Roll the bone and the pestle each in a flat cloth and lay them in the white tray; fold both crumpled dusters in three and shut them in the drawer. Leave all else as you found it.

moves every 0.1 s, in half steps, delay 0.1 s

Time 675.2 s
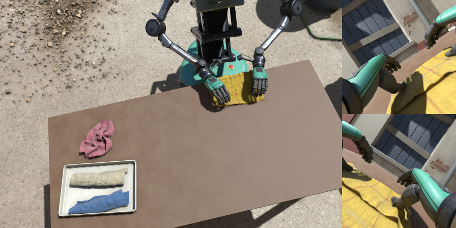C565 R545830422540566437529425441047t515516624i521578625m504579625r488579622l472581610e456798520 L585829429489566425504575566047t516483625i521421625m504422626r487421622l472419609e645803546

hold
Rt499495500 Lt499504500
hold
Lt499505500
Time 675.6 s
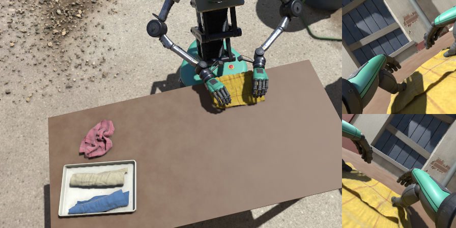C565 R546830420541566437529425441047t515516625i521578625m504579625r488579622l472581610e457799519 L585829428489566425504575566047t515484624i521421625m504422626r487421622l472419609e645803546

Rt499495500
hold
Rt499494500
hold
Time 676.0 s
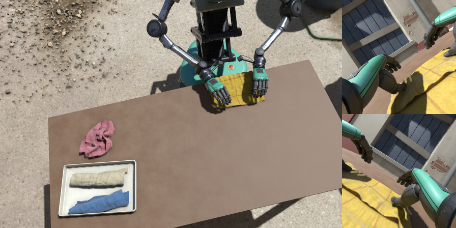C565 R546830420540566437529425441047t515516625i521578625m504579625r488579622l472581610e457799519 L585829428489566425504575566047t515484624i521421625m504422626r487421622l472419609e644803546

Lt498505500
hold
hold
Rt498494500
